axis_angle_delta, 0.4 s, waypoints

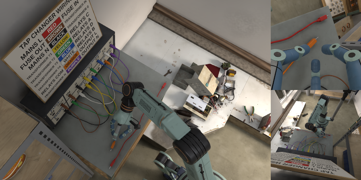R 443 29 68, -13 68 -72, 79 51 34, 25, tips 0 -21 147, 18 10 147, -18 10 147. Base. Camera 298 244 1246, 16 -36 -92, -84 -54 7

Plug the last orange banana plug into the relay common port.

position: -0.3 3.2 -3.6; rotation: -0.11 -0.12 0.99 0.4; gripper: 2.5; thumb: 0.0 0.1 0.0; index: 0.0 0.0 0.0; middle: -0.1 0.0 0.0
